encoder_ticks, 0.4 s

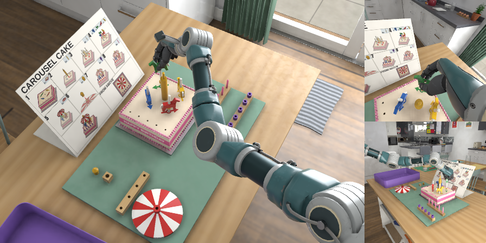R joints 23 60 113 51 -16 -66 0, 65 -893 195, 44 -9 -89, -30 -95 -5, 9, tips 15 35 125, 24 59 126, 6 59 126, -10 43 56, -22 42 51. Torso joints 785. Base. Camera 428 -89 1143, -28 -49 -82, -87 49 0
2307,2726,3337,2626,1871,1300,2045,9,15,35,125,24,59,126,6,59,126,-10,43,56,-22,42,51,785,0,0,2048

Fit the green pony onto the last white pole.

2302,2717,3347,2621,1874,1315,2042,0,16,49,120,23,52,124,6,52,123,-10,43,56,-22,41,51,785,0,0,2048
